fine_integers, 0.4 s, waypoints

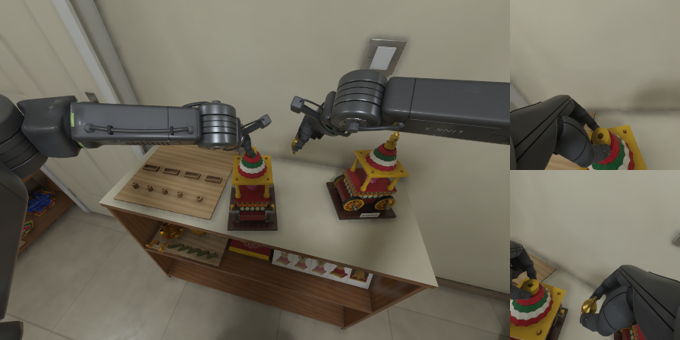R 531 -102 299, 7 34 -94, 98 -21 0, 9, tips 14 23 104, 14 51 106, 5 38 53, -8 36 47, -18 35 42. L 557 12 256, 15 -40 -90, -95 -30 -3, 11, tips 14 -22 104, 13 -54 106, 6 -38 52, -8 -36 47, -18 -35 43. Base. Head 0 45. Camera 136 -1 606, 70 0 -71, 0 -100 0
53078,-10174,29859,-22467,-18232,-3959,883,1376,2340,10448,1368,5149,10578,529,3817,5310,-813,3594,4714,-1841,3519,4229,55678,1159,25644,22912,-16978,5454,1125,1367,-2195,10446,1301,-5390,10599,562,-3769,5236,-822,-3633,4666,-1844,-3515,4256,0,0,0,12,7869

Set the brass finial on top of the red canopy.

53085,-10167,29870,-22467,-18232,-3960,0,1513,3541,10082,1507,3944,10163,528,3819,5302,-826,3522,4686,-1799,3475,4270,55648,1113,25554,23124,-16742,5478,1472,1327,-1938,10442,1295,-5682,10615,560,-3722,5310,-838,-3569,4641,-1816,-3517,4251,-3,10,1,9,7870
